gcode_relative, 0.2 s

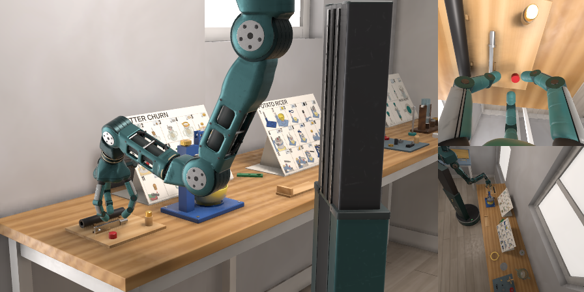R 441 -264 71, 0 1 -100, -42 91 1, 42, tips 0 -30 152, 26 15 152, -25 15 153. Base. Camera 215 1206 567, -4 -98 -21, -100 4 0

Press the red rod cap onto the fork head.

G91 G1 X-4.5 Y-8.0 Z-5.3 A0.0 B0.0 C0.0 S42.5
